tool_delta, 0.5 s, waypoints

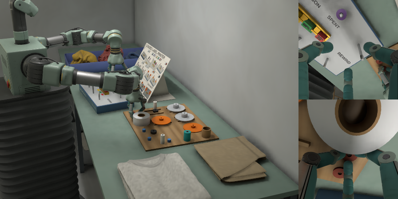R -77 841 1740, 0 100 0, -99 0 -14, 19, tips 0 -14 145, 17 10 145, -16 9 145. L -193 700 1955, 0 100 0, 97 0 25, 61, tips 0 39 146, 33 -19 147, -33 -19 147. Base. Camera 866, 0 40 92, 100 0 0

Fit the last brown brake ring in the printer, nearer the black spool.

R501499496500500500484t500504498i491495496m509495496 L500501500500500500501t500500500i500500500m500500500 B500500500
